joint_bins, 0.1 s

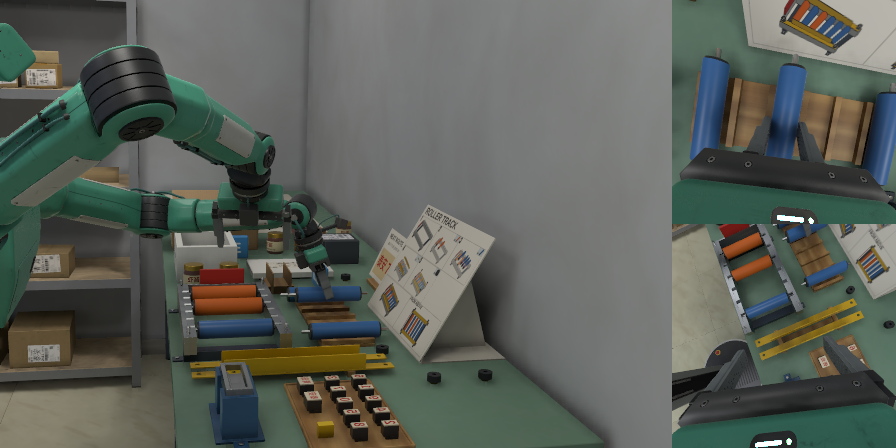R joints -50 146 57 110 -49 43 -21, 550 -45 281, 11 51 -85, 97 -22 -1, 110. L joints 66 41 -61 73 -120 79 27, 775 360 68, 34 0 -94, 1 -100 0, 37. Torso joints 608. Base. Camera 380 -1532 600, 21 96 -19, 98 -21 3

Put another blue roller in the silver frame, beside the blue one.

128 128 128 128 128 128 128 255 132 130 129 137 130 136 133 62 128 128 128 128
